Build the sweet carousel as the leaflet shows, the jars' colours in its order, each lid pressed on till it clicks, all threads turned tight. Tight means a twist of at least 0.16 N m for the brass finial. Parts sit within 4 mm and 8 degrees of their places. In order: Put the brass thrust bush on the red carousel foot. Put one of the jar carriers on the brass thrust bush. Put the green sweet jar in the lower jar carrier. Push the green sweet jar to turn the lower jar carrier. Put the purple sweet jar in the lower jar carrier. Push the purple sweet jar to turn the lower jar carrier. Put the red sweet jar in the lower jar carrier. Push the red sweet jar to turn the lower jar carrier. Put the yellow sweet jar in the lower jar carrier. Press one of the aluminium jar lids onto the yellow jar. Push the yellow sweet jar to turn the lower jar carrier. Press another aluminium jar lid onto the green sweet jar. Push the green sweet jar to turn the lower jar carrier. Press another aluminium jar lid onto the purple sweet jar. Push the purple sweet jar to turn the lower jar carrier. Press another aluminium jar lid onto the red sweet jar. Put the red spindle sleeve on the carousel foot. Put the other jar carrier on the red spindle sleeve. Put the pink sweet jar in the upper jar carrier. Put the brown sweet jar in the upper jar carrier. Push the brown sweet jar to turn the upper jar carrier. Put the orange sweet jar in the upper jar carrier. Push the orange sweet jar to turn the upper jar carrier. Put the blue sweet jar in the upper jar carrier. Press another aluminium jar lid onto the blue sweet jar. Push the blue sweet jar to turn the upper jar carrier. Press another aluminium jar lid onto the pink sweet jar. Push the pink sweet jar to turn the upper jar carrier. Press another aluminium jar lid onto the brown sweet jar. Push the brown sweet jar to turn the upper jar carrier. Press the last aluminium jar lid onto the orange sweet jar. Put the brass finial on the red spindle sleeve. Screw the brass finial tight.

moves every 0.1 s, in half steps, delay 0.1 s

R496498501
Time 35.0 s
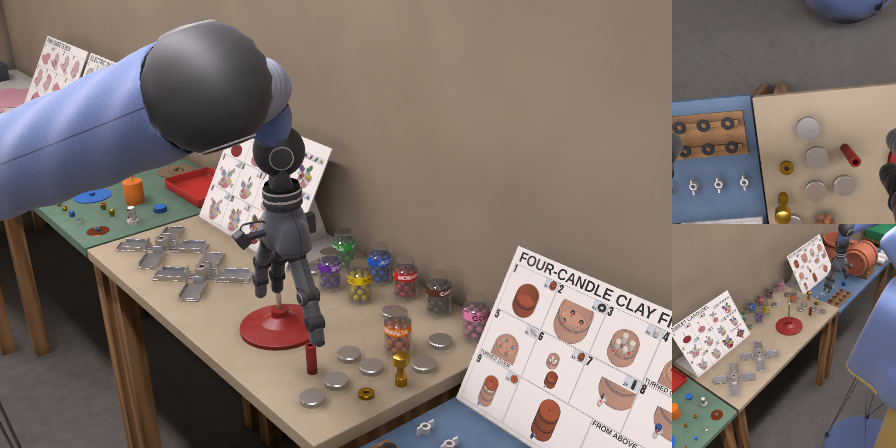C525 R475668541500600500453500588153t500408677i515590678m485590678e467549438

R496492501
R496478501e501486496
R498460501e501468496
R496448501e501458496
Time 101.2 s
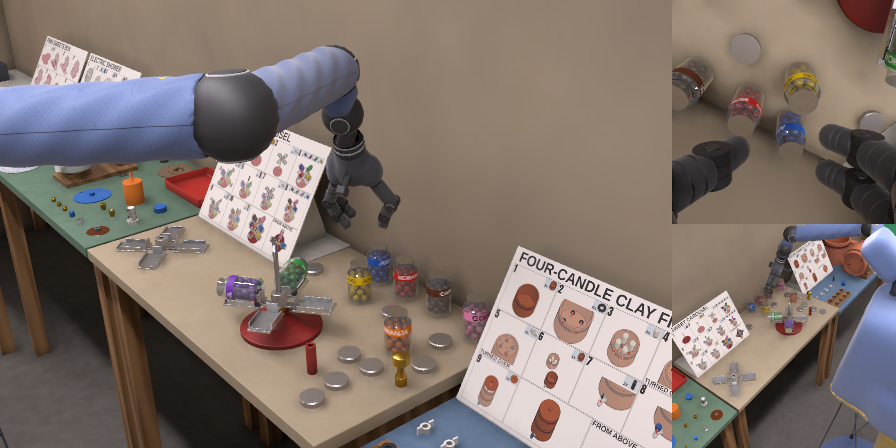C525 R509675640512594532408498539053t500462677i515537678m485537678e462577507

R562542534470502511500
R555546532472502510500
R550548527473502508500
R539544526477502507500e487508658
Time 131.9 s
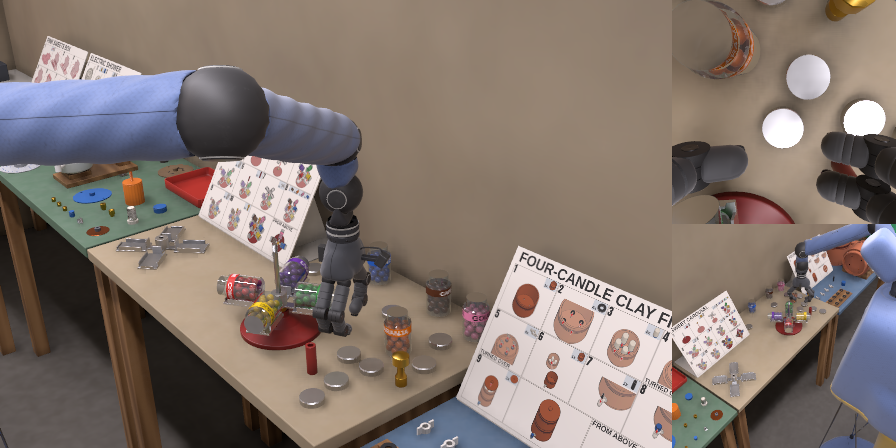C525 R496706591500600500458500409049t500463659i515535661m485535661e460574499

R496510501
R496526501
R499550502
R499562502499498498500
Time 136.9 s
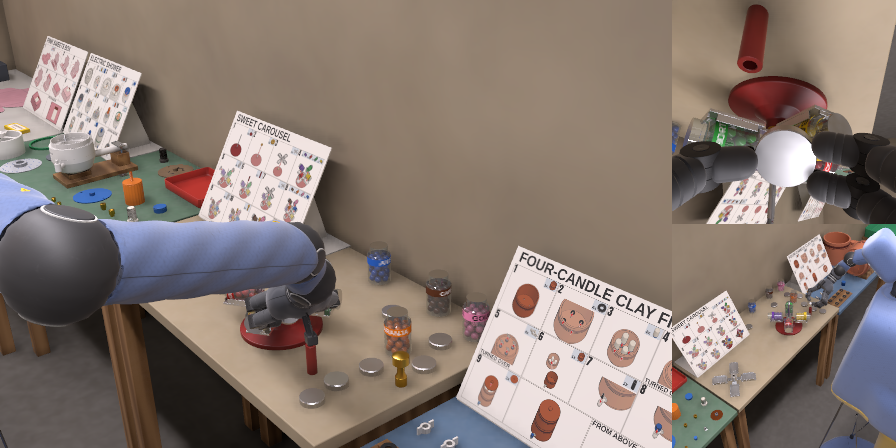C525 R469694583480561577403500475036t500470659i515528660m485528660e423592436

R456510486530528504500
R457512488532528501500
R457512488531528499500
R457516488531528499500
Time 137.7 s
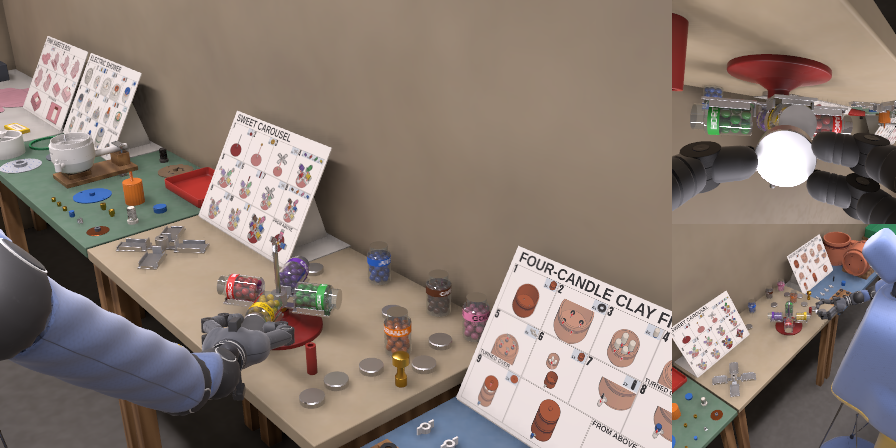C525 R454699578514524596401500514036t500470659i515528660m485528660e412596426

R470520498523522493500
R480514502517516495500
R488506503510510497500
hold
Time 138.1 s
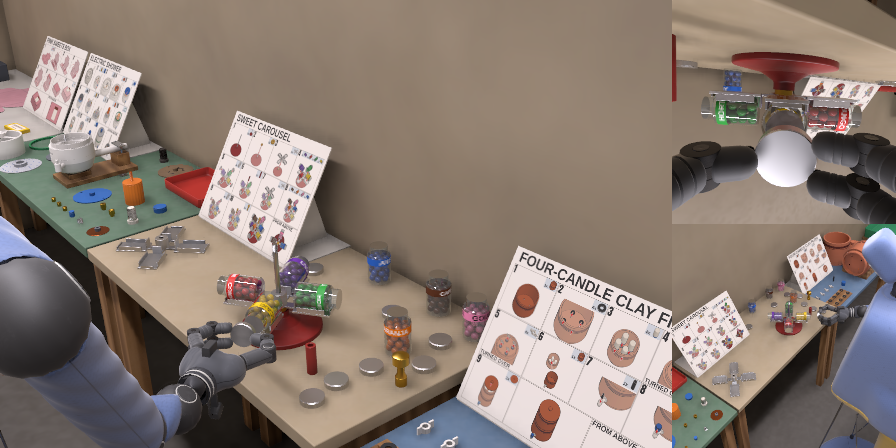C525 R449702578529508595404501529036t500470659i515528660m485528660e418605433

hold
hold
R500498508496500501500t500508496i500493498m500494498
R505498517490500503500t500513494i500489496m500490497
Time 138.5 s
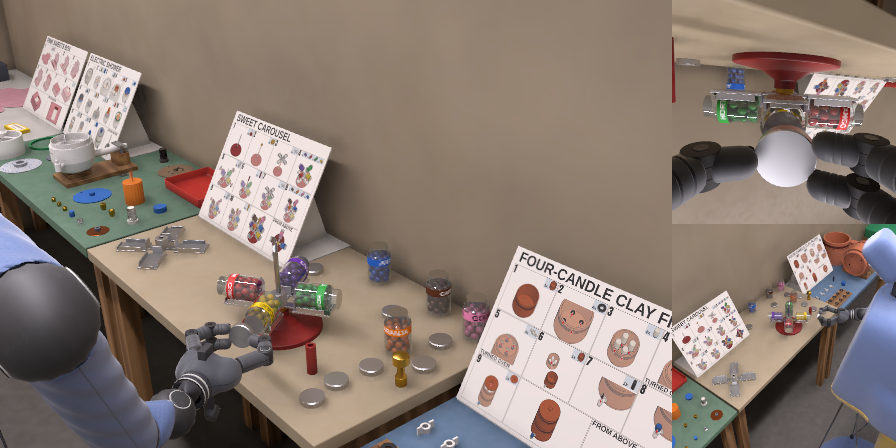C525 R448703578531507595405500531035t500470659i515528660m485528660e419606434

R510496528483500505500t500514493i500488495m500489496
R511494536479500508500t500515493
R510494533481500508500
R507496523485500505500
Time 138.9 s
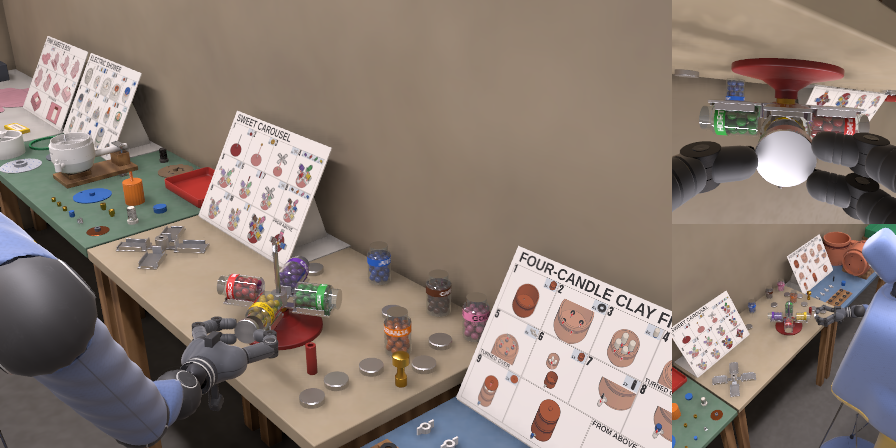C525 R451703583530517594405500531035t500470659i515528660m485527660e419604433

R505496515
R505496515
R502500512
R500504508
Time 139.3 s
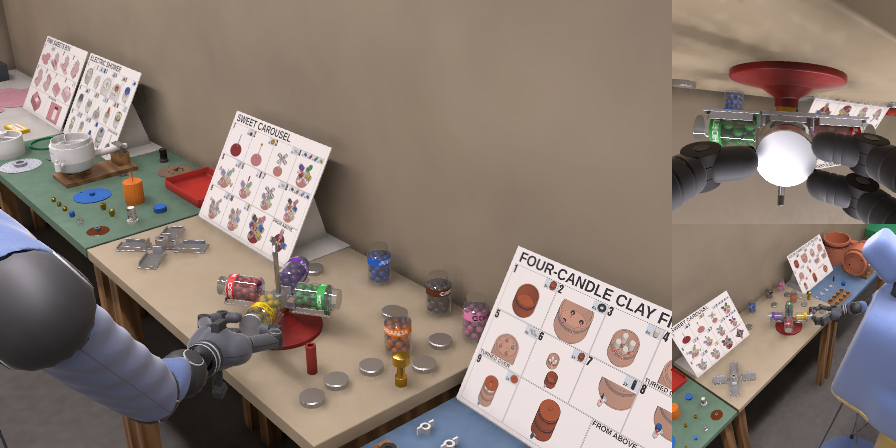C525 R452703587530524592405500531035t500470659i515528660m485528660e419603433

R497506505504500499500
R497508505510500497500
R500508506515500494500
R500504508521500492500
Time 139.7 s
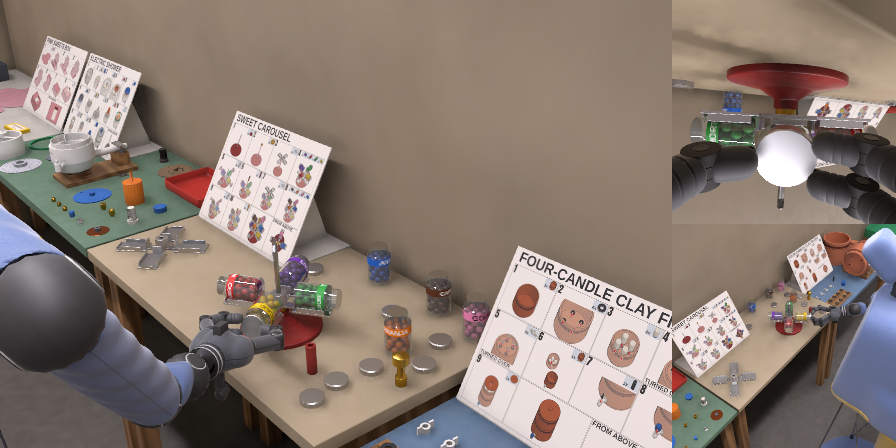C525 R452705589530521593405500531035t500470659i515528660m485528660e422605436

R502500512521500494500
R500498513517500495500
R499496511
hold
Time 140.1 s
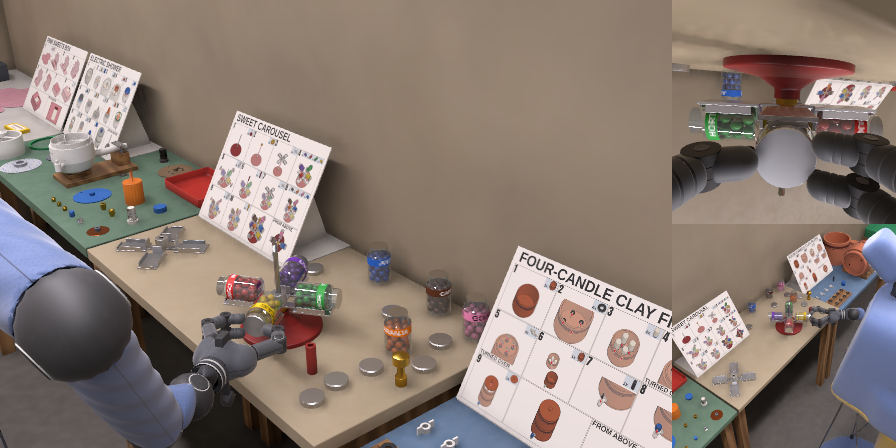C525 R453705590530507595405500530035t500470659i515528660m485528660e426612441

R498496507501500498500
hold
hold
R501504510494500502500t500517492i500485494m500486495
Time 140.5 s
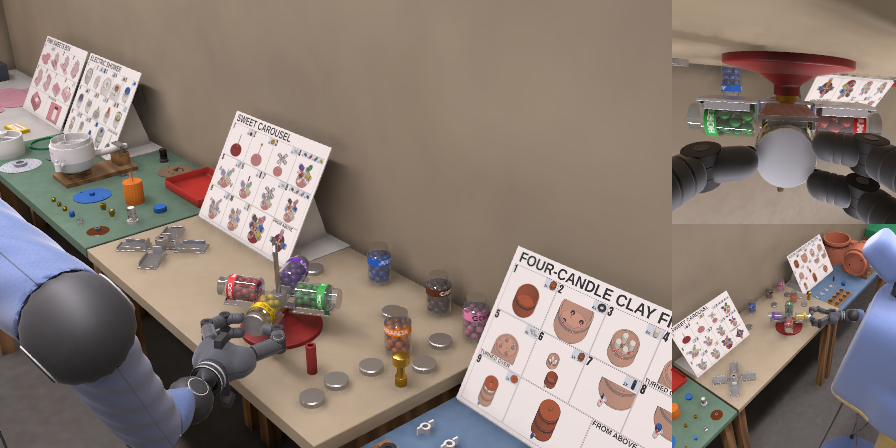C525 R453705590531505595405500531035t500470659i515528660m485528661e426613442

R502508514488500503500t500520490i500483493m500484494
R503506516490500503500m500483493
R504504520494500502500
R503506518
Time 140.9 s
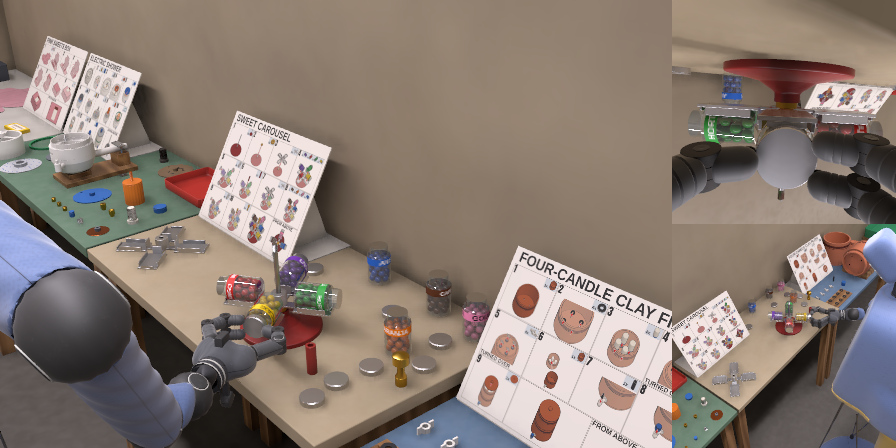C525 R453706590531510595405500531035t500471659i515528661m485528660e426612441

hold
hold
R498498509504500499500
R496492501510500497500t500515493i500486494m500486495
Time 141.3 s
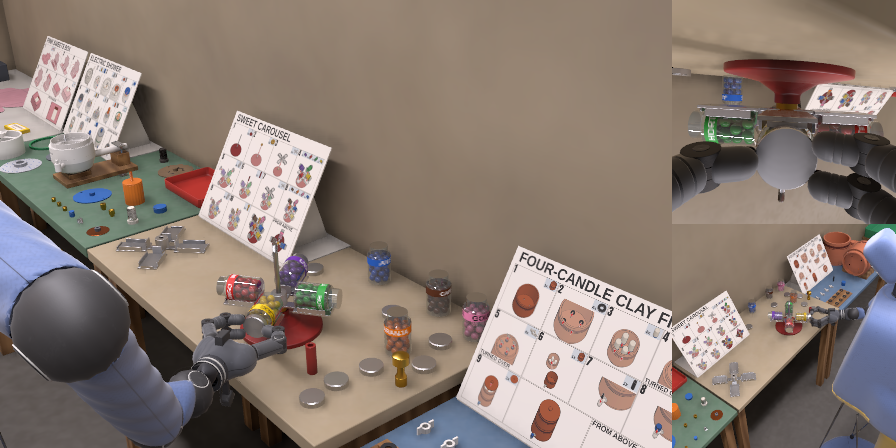C525 R453706590531511594405500531036t500471658i515528661m485528660e425611441

R496492501t500505498i500495499m500495499
R496494501t500499500i500501500m500501500
R497494503501500498500t500498500i500502500m500502499
Rt500496500i500504500m500504499
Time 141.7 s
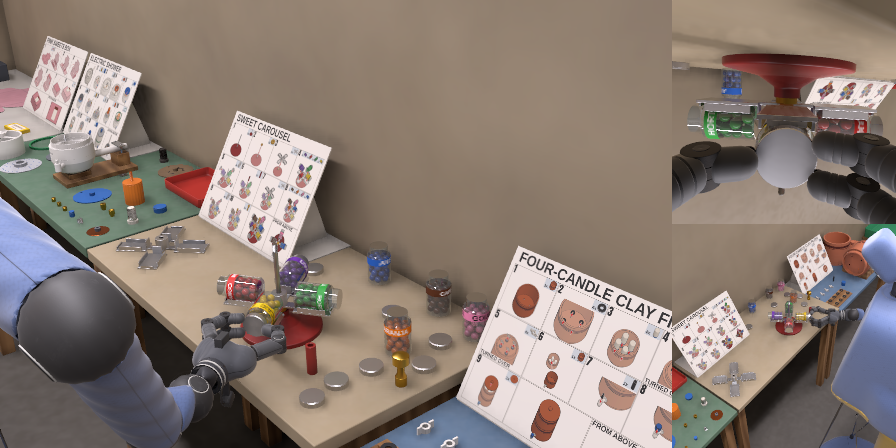C525 R453705590531507595405500531036t500470659i515528661m485528660e426613441

Rt500495501i500505500m500505500
Rt500495502i500506501m500506502
R498498499t500496501i500504501
hold
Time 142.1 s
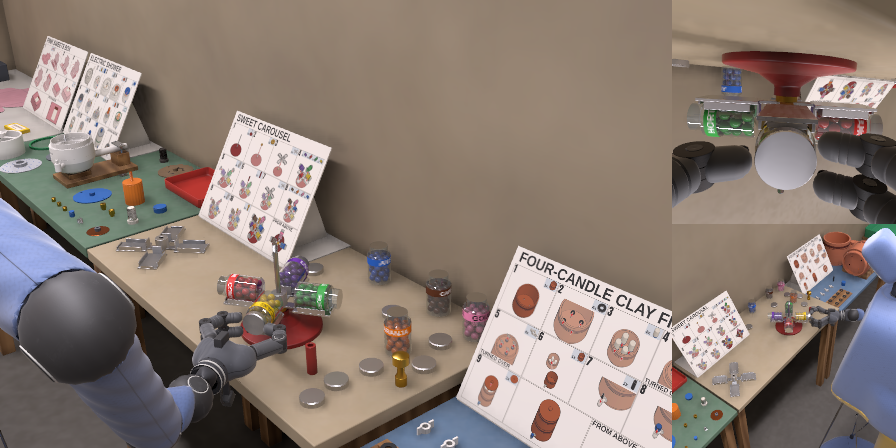C525 R453705591531506595405500531046t500465660i515533661m485533660e426613442

R496496507
R494496514
R482498522
R466498525
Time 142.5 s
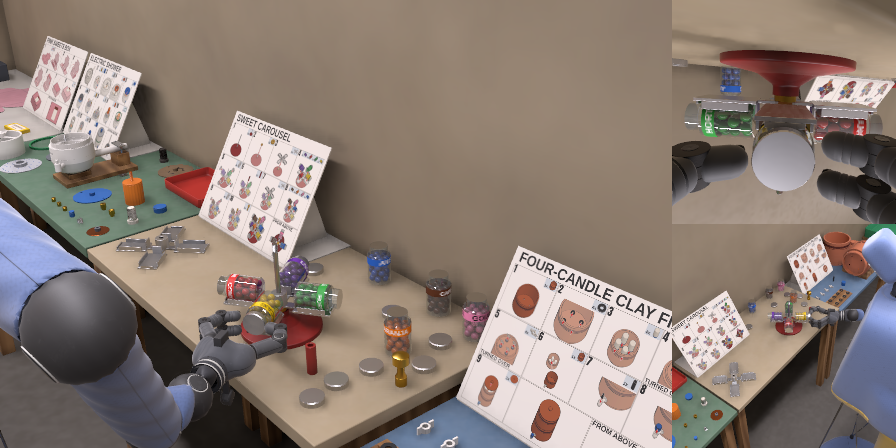C525 R453705592531506595405500531050t500463660i515535662m485535662e426614442

R446498531
R434498538
R429498550
R434498557e522536539
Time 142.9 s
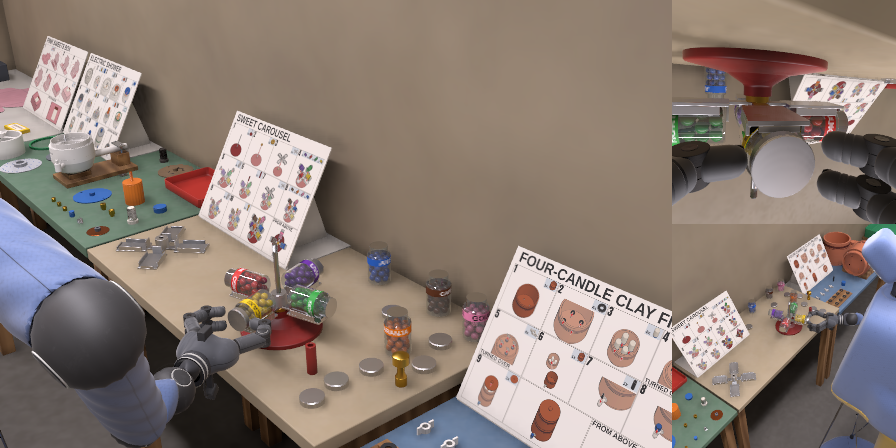C525 R443705598531506595405500531050t500463660i515535662m485535662e428618445

R443498567
R453496574
R465496577
R478498573500498500500e526534553
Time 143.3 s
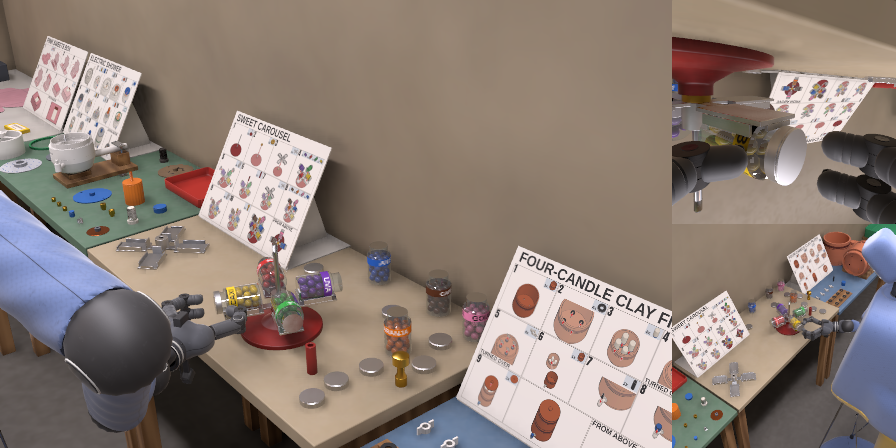C525 R431705612531506595405500531050t500463660i515535662m485535662e433627455

R487498556
R494498537
R497496518
hold
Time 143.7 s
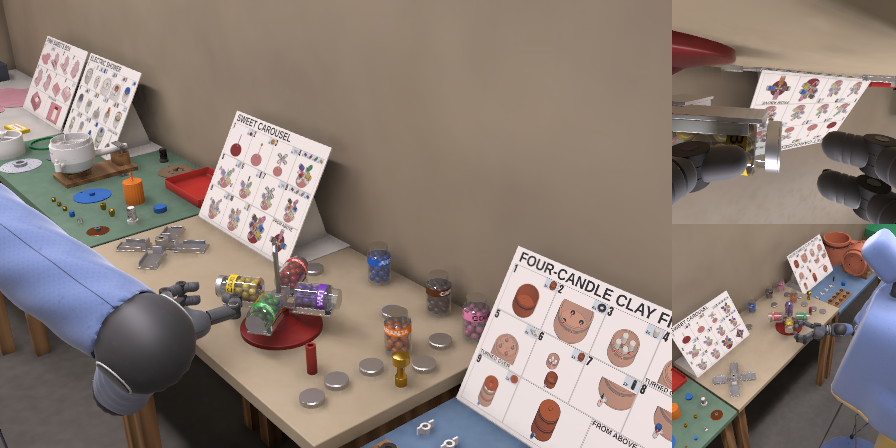C525 R428705624531506595405500531050t500463660i515535662m485535662e437633464

hold
hold
hold
R494496481t500501500i500500499m500500499
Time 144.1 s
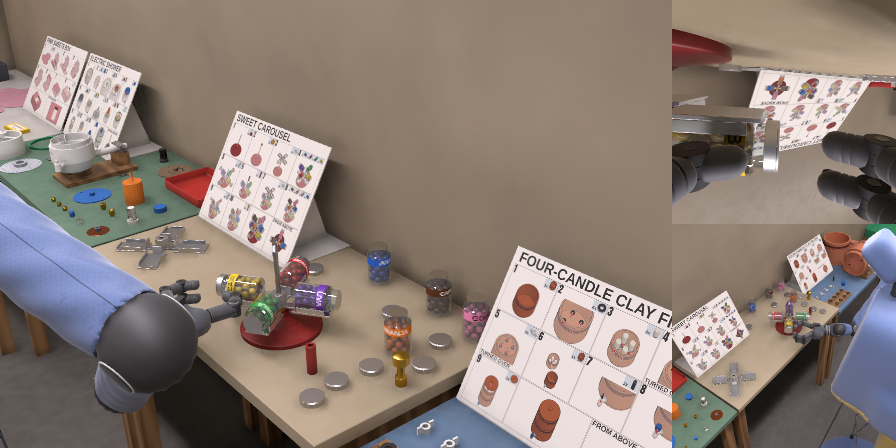C525 R428705625530506595405500531050t500463660i515535662m485535662e437633465

R490494459
R485492427
R483490407500500500500
R486492396496500501500e460440422
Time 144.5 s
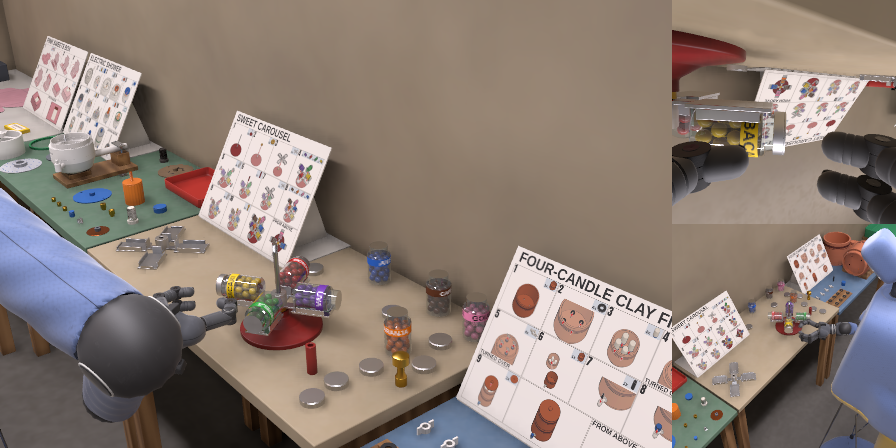C525 R427704613531506595405500531049t500464660i515535661m485535661e434630458

R493492400490500503500e458426421
R499492413481500506500
R504492424472498510500
R509490433466498512500
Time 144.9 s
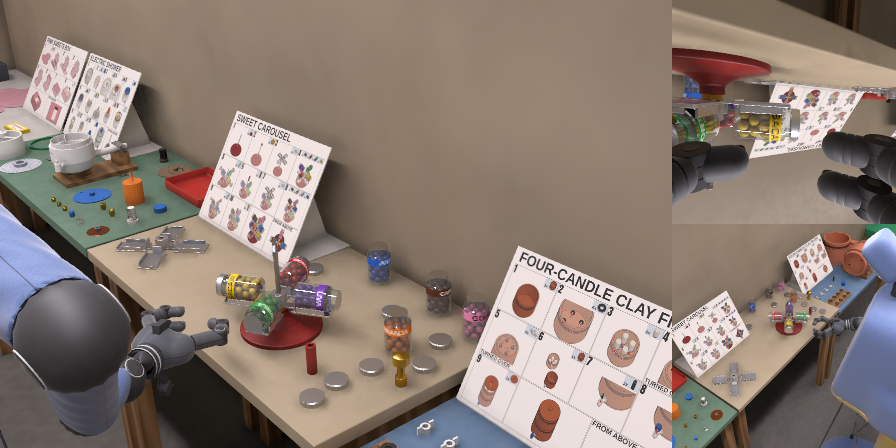C525 R426703591530520593405500531049t500464660i515535661m485535661e421610436

R514492435464498513500
R521492437462498511500
R528492440462498511500
R533492444462498513500
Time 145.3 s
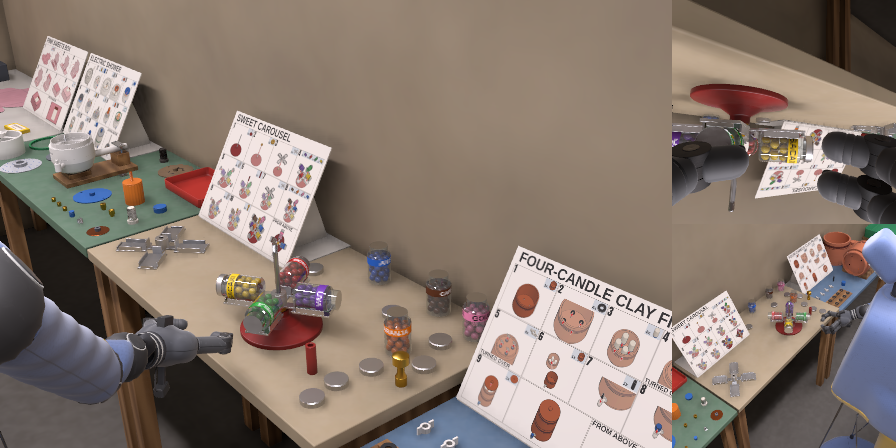C525 R430703579528543586405500531049t500464660i515535661m485535661e410596424

R541494448460498514500
R549494454460498512500
R555494461460500512500
R561494465460500514500
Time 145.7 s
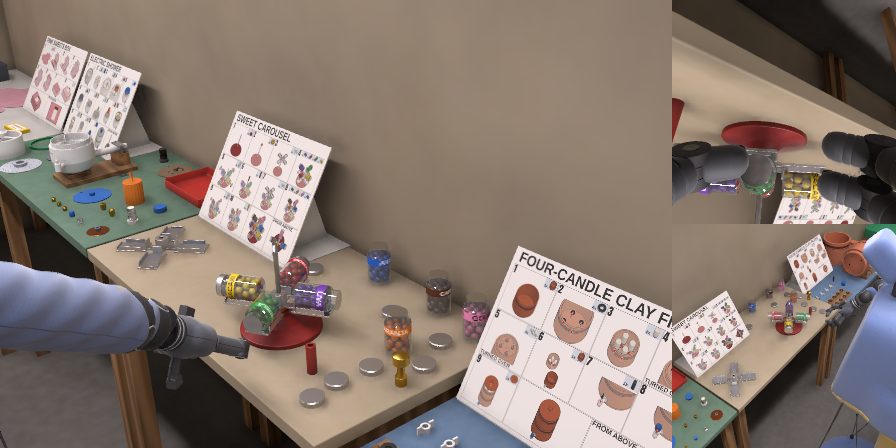C525 R439703568522566572405500530049t500464660i515535661m485535661e399587417

R564494470460500514500
R567496478460498512500
R566496484460498512500
R567498488460500512500
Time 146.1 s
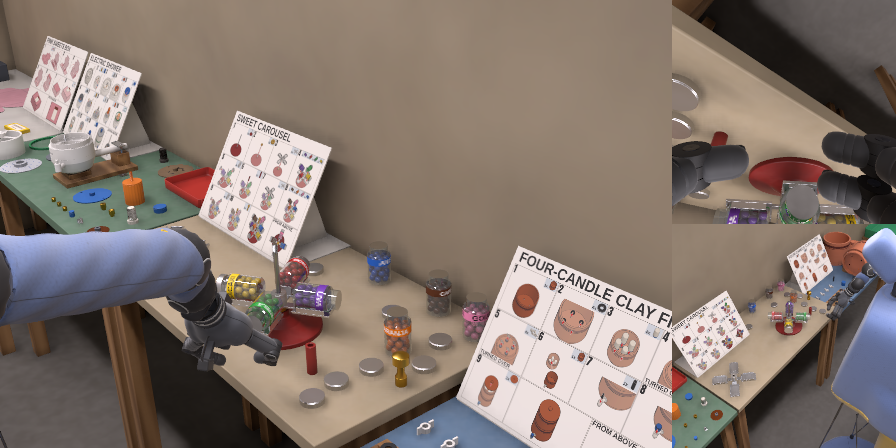C525 R452703561515584551404500529049t500464660i515535661m485535661e405588420

R569498492460500512500
R570498498460500512500e602520591
R571498500458500513500
R573500499457500511500
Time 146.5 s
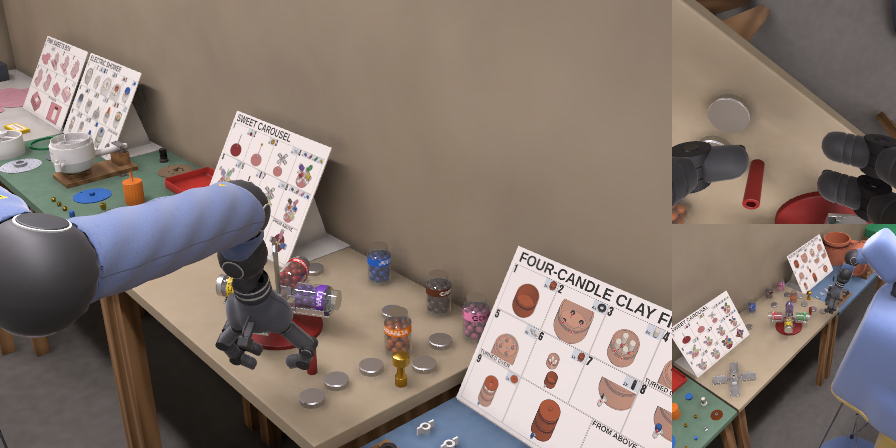C525 R466704558507596528404499529049t500464660i515535661m485535661e421593434

R568504503459500510500
R549508504467500508500
R533504505476500505500e553500574
R514502504486500502500e529498541
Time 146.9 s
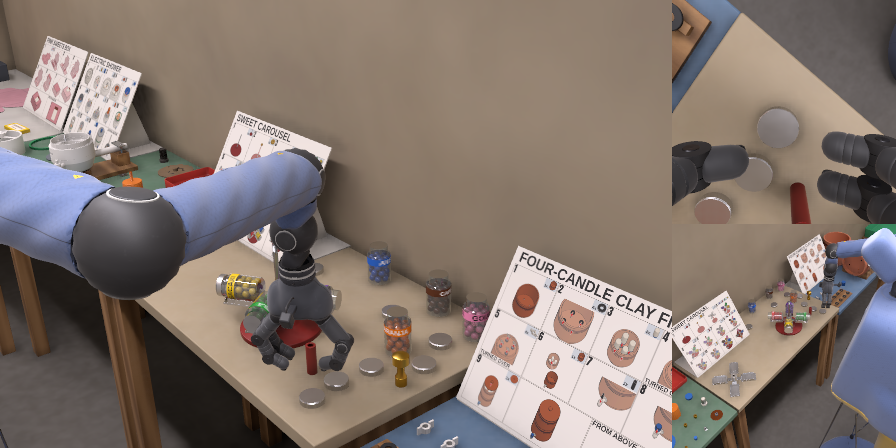C525 R479706557500600504404499529049t500464660i515535661m485535661e439595454

Re515500523
R497498503
hold
hold
